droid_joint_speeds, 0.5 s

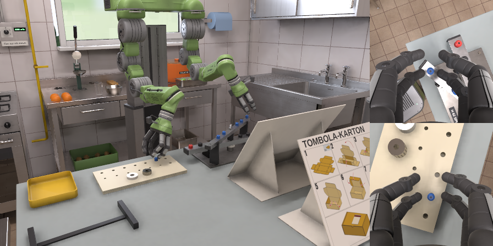R joints 6 -24 59 63 114 112 -50, 459 -360 53, 4 -49 -87, -100 -9 0, 33, tips 18 -25 146, 18 24 147, -18 25 147, -18 -25 146. L joints -19 -20 74 57 107 124 -67, 529 172 159, 29 41 -86, 82 -57 0, 21, tips 18 18 146, 18 -19 147, -18 -18 147, -18 18 147. Torso joints 847. Base. Camera 1433 -992 554, -73 61 -31, 64 77 -1

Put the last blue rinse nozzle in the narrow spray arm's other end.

[-0.01, 0.01, -0.04, -0.01, 0.02, -0.03, 0.04, 0.81, 0.000, 0.009, -0.001, 0.000, -0.011, 0.000, 0.000, -0.014, 0.000, 0.000, 0.010, 0.000, 0.00, 0.00, 0.00, 0.00, 0.00, 0.00, 0.00, 0.83, 0.000, 0.000, 0.000, 0.000, 0.000, 0.000, 0.000, 0.000, 0.000, 0.000, 0.000, 0.000, 0.000, 0.000, 0.000, 0.000]
